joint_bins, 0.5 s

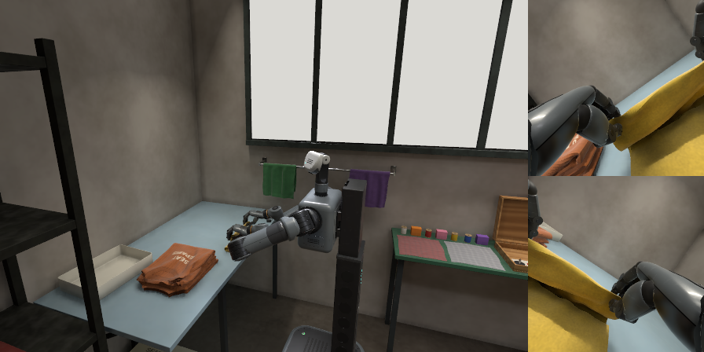R joints 15 74 -49 121 -29 -40 105, 574 -208 885, 58 13 -81, 81 4 59, 2, tips 18 42 121, 25 61 124, 6 62 124, -13 57 121. L joints 59 42 -91 115 -16 -87 110, 563 2 888, 60 -1 -80, -80 -5 -60, 1, tips 17 -43 120, 25 -60 124, 6 -60 124, -13 -55 121. Torso joints 598. Base. Camera -242 1374 1680, 39 -89 -26, -92 -40 -1

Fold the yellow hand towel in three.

82 109 153 107 5 137 206 0 128 128 128 128 128 128 128 128 128 128 128 128 115 114 103 110 67 106 151 0 128 128 128 128 128 128 128 128 128 128 128 128 128 128 128 128
